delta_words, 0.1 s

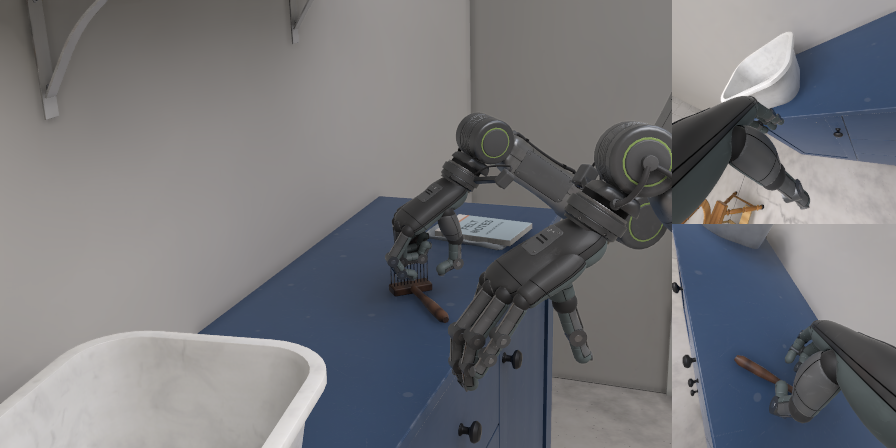R 116 560 1397, 0 100 0, -96 0 -29, 19, tips 20 30 128, 20 82 129, 7 52 88, -12 48 79, -25 47 71. L 178 462 906, 0 100 0, 99 0 17, 114, tips 18 13 147, 25 -124 148, 5 -124 149, -15 -125 145, -33 -123 122. Camera 608, -2 31 95, 100 6 0

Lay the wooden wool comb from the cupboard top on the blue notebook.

R right 1 down 34 away 1 cw 1 close 1t500500500i500499500m500500500r500500500l500500500 L right 0 tipaway 0
